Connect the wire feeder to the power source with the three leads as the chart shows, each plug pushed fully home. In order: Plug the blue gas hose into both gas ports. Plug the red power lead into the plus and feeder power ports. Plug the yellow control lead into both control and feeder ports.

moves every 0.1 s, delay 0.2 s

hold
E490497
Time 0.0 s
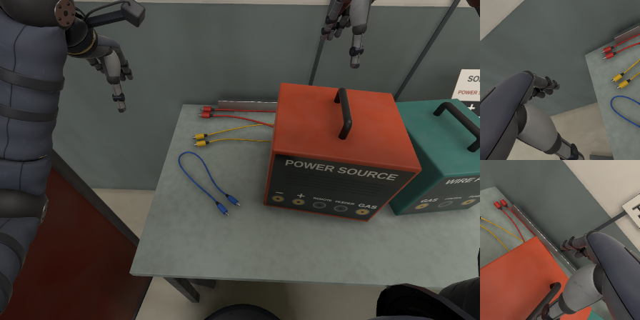C551 R550553365500600500478500598096t515488623i521606624m504606625r487607622l472604602e614549307 L438573357500600500522500402096t515512623i521394624m504394625r487393622l472396602e410584292 E488551

E466491
E440484
E426480
E436482
hold
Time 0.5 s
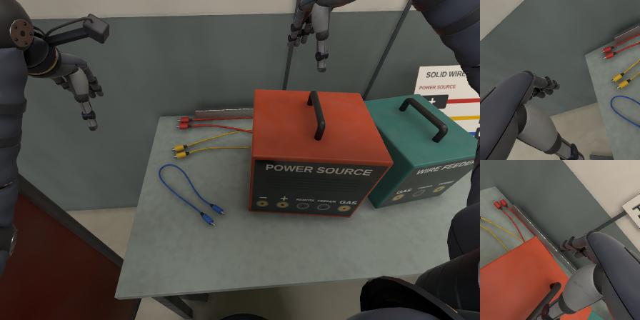C548 R523554371500600500459500591096t515488623i521606624m504606625r487607622l472604602e597550327 L415574342500600500541500409096t515512623i521394624m504394625r487393622l472396602e400585272 E476548

hold
hold
hold
hold
hold
hold
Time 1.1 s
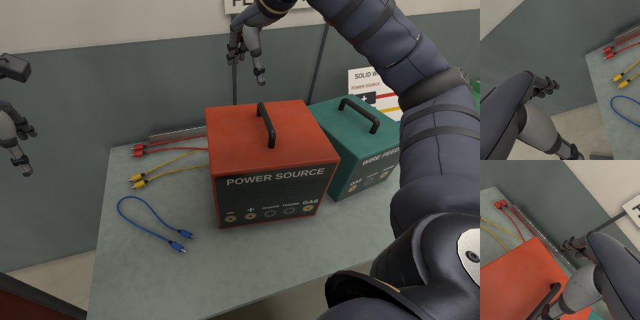C546 R504555372500600500447500585096t515488623i521606624m504606625r487607622l472604602e583551339 L401574328500600500553500415096t515512623i521394624m504394625r487393622l472396602e395585257 E469546

hold
Li498500500m500512501r500507501l500501500
Li496500500m500543488r500533498l502518507
Li495500500m502558464r502561474l505549500
Lm502542455r502553453l507561474
Li498500500m502518467r504528453l505541454
Ll503514463
Lm500501493r500501492l500500482
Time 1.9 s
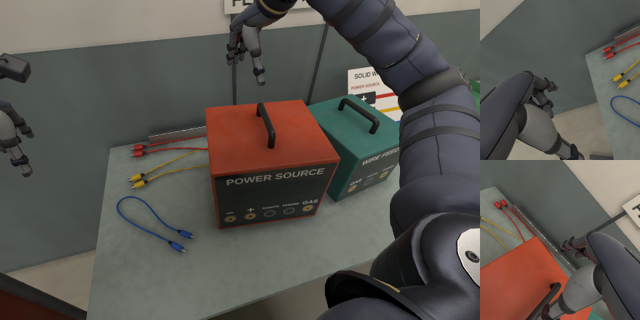C546 R504555372500600500447500585096t515488623i521606624m504606625r487607622l472604602e583551339 L401574328500600500553500415072t515512623i516396624m506454585r490458585l478457589e395585257 E469546

Lr500499495l501500494
Rm500499500 Ll500499497
Ri498500500m500488501r500494501l500499500 Lr500500498
Ri496500500m500457488r500467498l502482507 Lr500500499l500500499
Ri495500500m502443464r502439474l505451500
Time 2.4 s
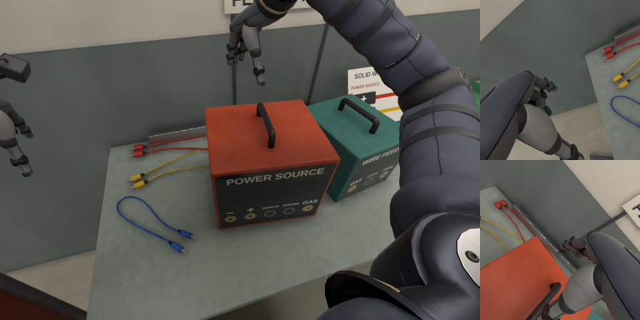C546 R504555372500600500447500585096t515488623i521606624m504605625r487606622l472604602e583551339 L401574328500600500553500415072t515512623i515394624m506456575r490460567l479461560e395585257 E469546

Rm502459455r502447453l507439474
Ri498500500m502482467r504472453l505458452
Rr501494474l503486463
Rm500498493r500499492l500500482
Rr500500498l500501496
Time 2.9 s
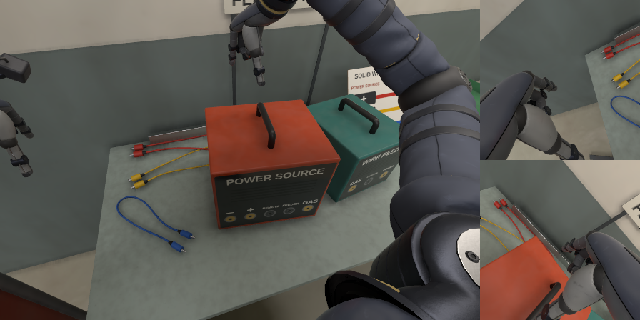C546 R504555372500600500447500585071t515488623i516605624m506544580r490540574l479537570e583551339 L401574328500600500553500415072t515512623i515394624m506456575r490460566l479461560e395585257 E469546

Rt500507501i500493501r500501496l501501497 L505500502t500493502i500507502
Rt500512501i500489501 L517501505501500499500t500488502i500511502e504498505
Rt500513501i500488501 L530502509502500498500t500489501i500512501e508498509
Rt500513500i500487500 L540503512503499496500t500490500i500511500e510498511
R497502495499500500500t500513500i500486500 L546505513504499494500t500492499i500510499e507496509
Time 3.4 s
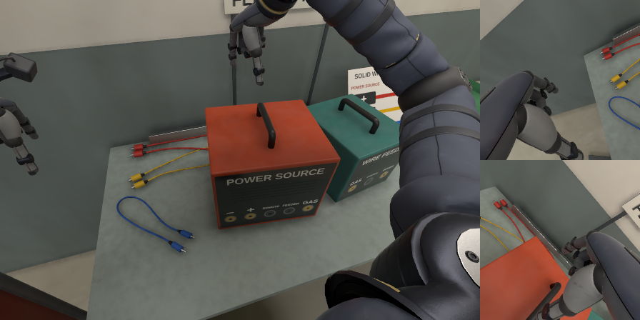C546 R504555373500600500447500585057t515497624i515596625m506543575r490540566l479539560e583551339 L406575330501600501553500415058t515503625i515404626m506456575r490460566l479461560e397585259 E469546

R490506486496501500500t500513500i500488500 L547509511505499492500t500490500i500511500e501495504
R482512476493502500500t500512500i500487500 L546514508506499490500t500489500i500512500e498498499
R476517467490504499500t500510500i500488500 L544519505508499488500t500489500i500512500e500508496
R475520461488505498500t500509500i500495500 L541524501509499486500t500490500i500505500e507523493
R479522459487506496500t500503500i500496500e482495507 L537528498509499485500t500502500e511536488
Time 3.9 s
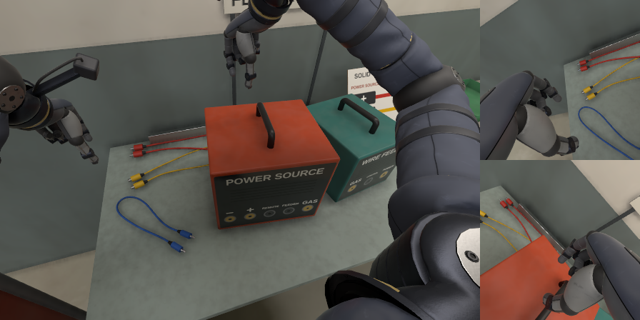C546 R499559365500600493449506586027t515517624i515575625m506543575r490540566l479539560e578552341 L430580336514598510555501416034t515488625i515422626m506456575r490460566l479461560e399585261 E469546

R484524458488508494500t500502499i500494499m500500499e487485504 L533531495510499485500t500495499i500509499m500500499r500500499l500500499e511541481
R489525458488510493500t500501500i500498500m500501500e488484503 L528533492510498485500t500496500i500502500m501500500r500500499l501500500
R494524458489511492500t500505499i500496499e489483502 L522535488510498485500r500500501
R500524461491512491500t501513498i501490498m500500498r500500497l500500498e491478500 L518536486510499485500t500494499i500504499m500500499r500500499e515547457
R505523465492513490500t500501500i500499500m501500500r500499500l499500500e492480500 L515538484510499485500t500499500i500499500m499500500r500500501e517546450
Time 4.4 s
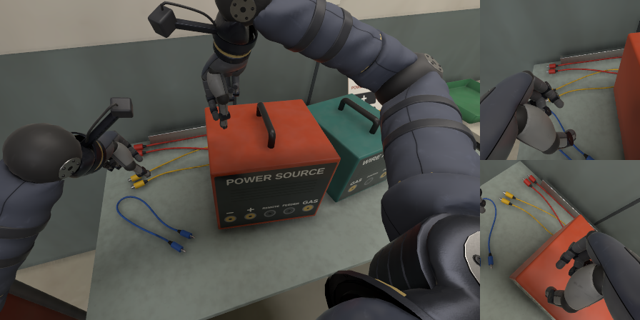C546 R490571342506595470464530588018t515523624i516568625m506543574r490540566l479539560e571545343 L450595335539588528557501418022t515480624i516429625m506457574r490460565l479461559e404606249 E469546

R509521468493513489500i499504501m500500501r500500501l500500501e490483500 L512539483510498485500e514540444
R512520472495513489500e490482499 L510541481510498485500m500500501e512533439
R514518475497514488500e493480498 L507542479510498485500
R516516477498514488500e492479497 L504543478510498485500
R518514479499514488500e493482497 L502543478510498486500
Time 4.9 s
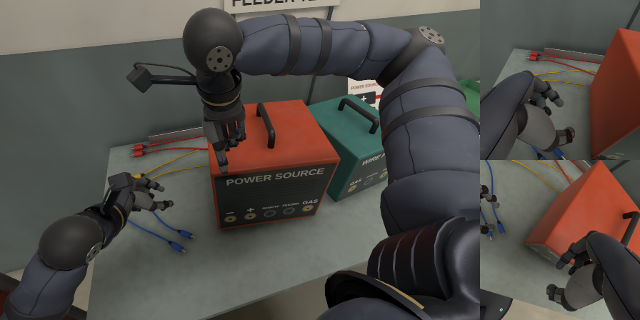C546 R495583324515589457494545589015t515525624i515568625m506544574r490540566l479539560e567535342 L457616326559567544559500420021t515478625i516428625m506457574r490460567l479461560e412626219 E469546

R519513482500513488500e493483497 L502539480509499487500
R521511485501513488500e494483496 L501530484507499490500
R522509486502514488500e494482495 L500519490504499494500
R522508487502514488500e494483495
R523507488503513488500e494482494 L500502499500500499500
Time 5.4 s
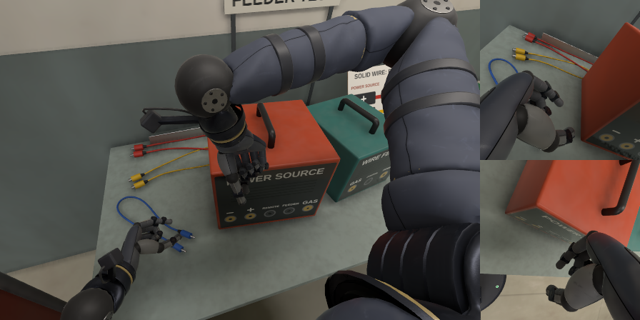C546 R506590314522585452526542587016t515525624i515568625m506544574r490540566l479539560e563526340 L459634317571546554561498421021t515478625i516428625m506457574r490460567l479461560e418629195 E469546

R524506489504513488500e494484494
R524504490505513488500e496490497
R524503491505513489500e496494497
R521502493505512490500e497496498
R517501494504509492500
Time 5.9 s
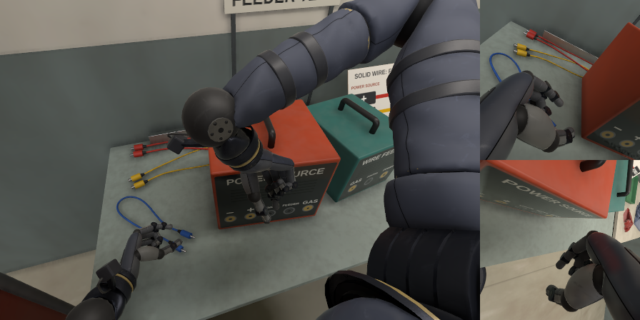C546 R519593308528583452555527579016t515525624i515568625m506544574r490540566l479539560e561519338 L459635316571544554561498421021t515478625i516428625m506457574r490460567l479461560e418629194 E469546

R511500496503505494500
hold
R501499500500501499500
R500500500
R500500500500500500500
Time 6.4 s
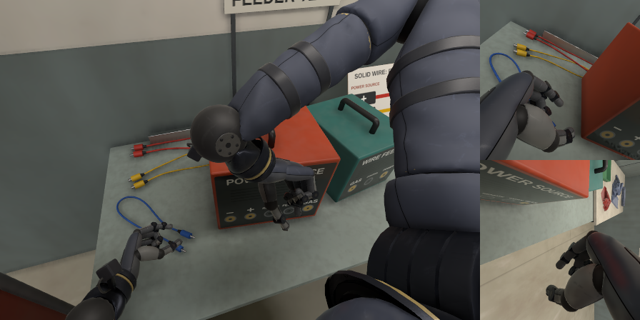C546 R525594305531582453567516573016t515525624i515568625m506544574r490540566l479539560e560518338 L459635316571544554561498421021t515478625i516428625m506457574r490460567l479461560e418629194 E469546

B500500502
B500500509
B500500521
B500500533
B500500544
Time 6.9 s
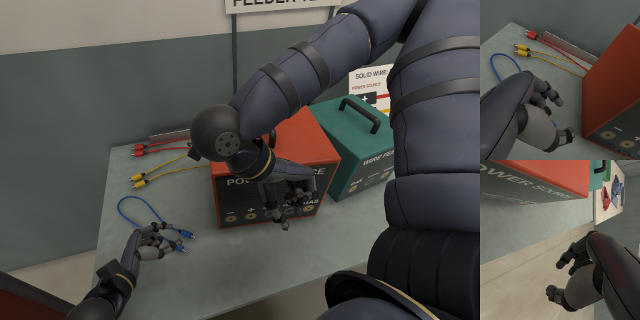C546 R525594305531582453567516573016t515525624i515568625m506544574r490540566l479539560e559518338 L459635316571544554561498421021t515478625i516428625m506457574r490460567l479461560e418629193 E469546

L498500499 B500500554
R499500500 B500500562
B500500568
R499500499 B500500573
B500500577
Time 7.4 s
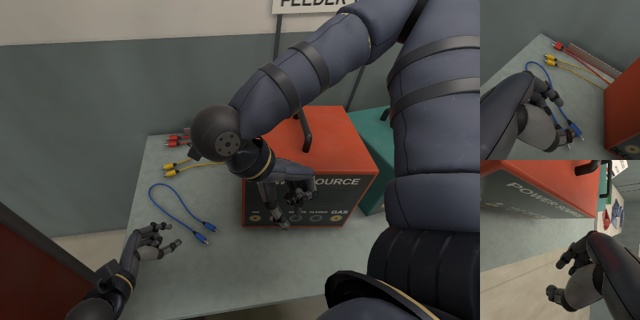C546 R525594306531582453567516573016t515525624i515568625m506544574r490540566l479539560e557518339 L459635316571544554561498421021t515478625i516428625m506457574r490460567l479461560e418629192 E469546

B500500579
B500500579
B500500577
B500500573
B500500568
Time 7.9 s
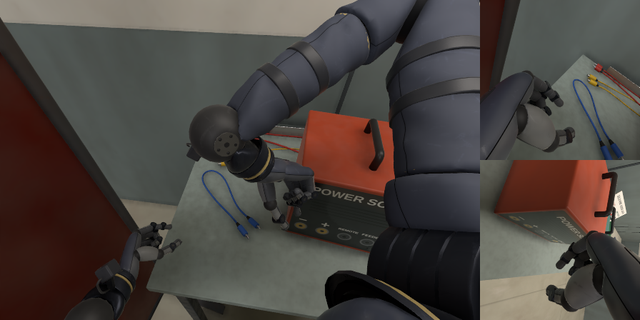C546 R525594305531582453567516573016t515525624i515568625m506544574r490540566l479539560e557518339 L459635316571544554561498421021t515478625i516428625m506457574r490460567l479461560e418629191 E469546

B500500561
B500500552
B500500542
B500500532
B500500521
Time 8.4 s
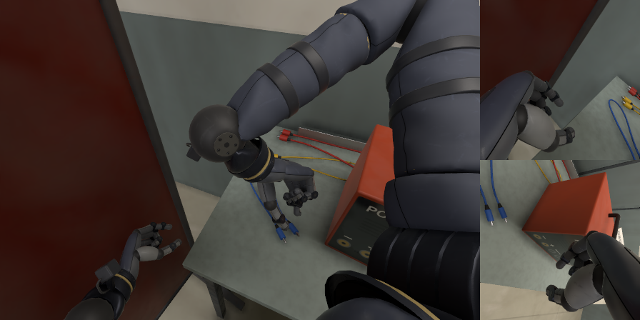C546 R525594305531582453567516573016t515525624i515568625m506544574r490540566l479539560e559518338 L459635316571544554561498421021t515478625i516428625m506457574r490460567l479461560e418629193 E469546

R501500500 L502499501 B500500509
R502500500
hold
hold
hold
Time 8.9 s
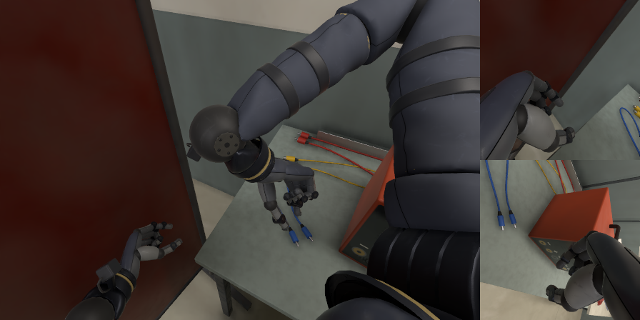C546 R525594305531582453567516573016t515525624i515568625m506544574r490540566l479539560e560518338 L459635316571544554561498421021t515478625i516428625m506457574r490460567l479461560e418629194 E469546

hold
R495509505497504499500
R491520511495509499500
R490534518493513498500
R491544524493515497500
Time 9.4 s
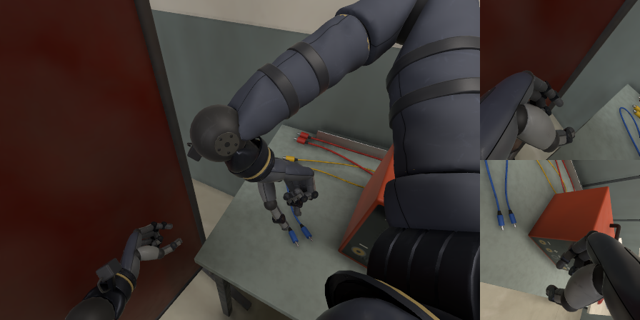C546 R524596307530581449570518569016t515525624i515568625m506544574r490540566l479539560e559522340 L459635316571544554561498421021t515478625i516428625m506457574r490460567l479461560e418629195 E469546

R496549525494516496500e493531511
R502550524496515495500
R509550523498513495500
R515550522500511494500
R520548521501510494500
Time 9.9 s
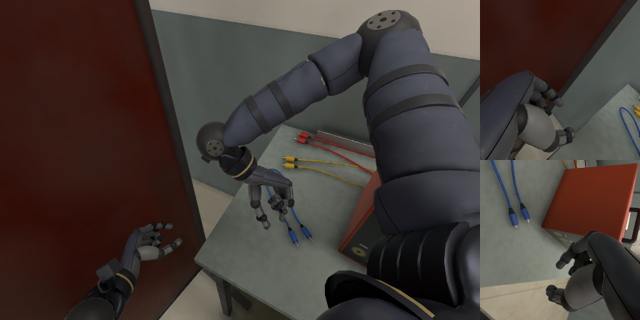C546 R521620318520572434587518546016t515525624i515568625m506544574r490540566l479539560e556539345 L459635316571544554561498421021t515478625i516428625m506457574r490460567l479461560e418629194 E469546

R523546519501509493500e508535502
R527545517502508493500 Le500500500
R530542515502506493500e511534499 Le501496500
R526532512502504494500e510527498
R521524507502503495500
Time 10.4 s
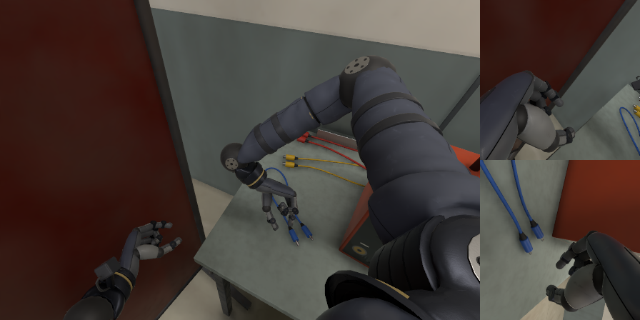C546 R532642328517570431595507531016t515525624i515568625m506544574r490540566l479539560e558552346 L459634316571544554561498421021t515478625i516428625m506457574r490460567l479461560e418629194 E469546

R510511504
R503503501
hold
hold
R501509498503499501500e505509498
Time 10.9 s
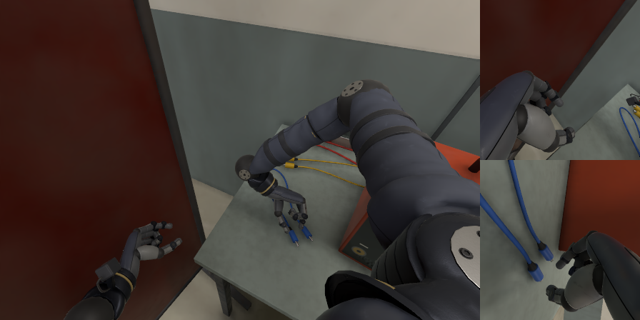C546 R541653332519571432596500527016t515525624i515568625m506544574r490540566l479539560e561561346 L459635316571544554561498421021t515478625i516428625m506457574r490460567l479461560e418629194 E469546

R503517496505498501500e507514497
R503518497504499501500e502513498
R501515499
R499512500
R499509500
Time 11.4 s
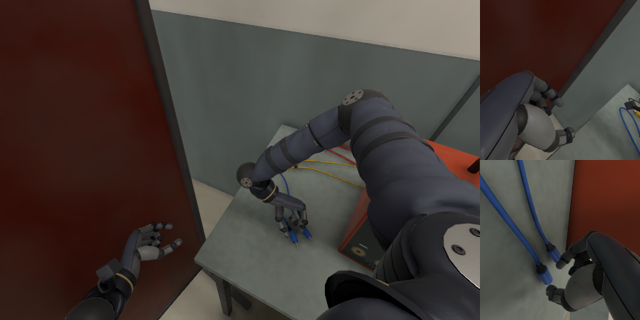C546 R541660331519574436596500528016t515525624i515568625m506544574r490540566l479539560e561566345 L459635316571544554561498421021t515478625i516428625m506457574r490460567l479461560e418629194 E469546

hold
hold
hold
hold
Rt500505500i500496500
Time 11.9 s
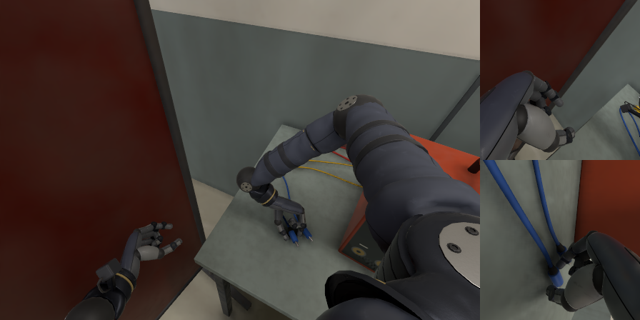C546 R541663331519574436596500528016t515525624i515568625m506544574r490540566l479539560e561568345 L459635316571544554561498421021t515478625i516428625m506457574r490460567l479461560e418629194 E469546

hold
Ri500496500
Rt500503500i500496500
Rt500503500i500496500
Rt500503500i500495500
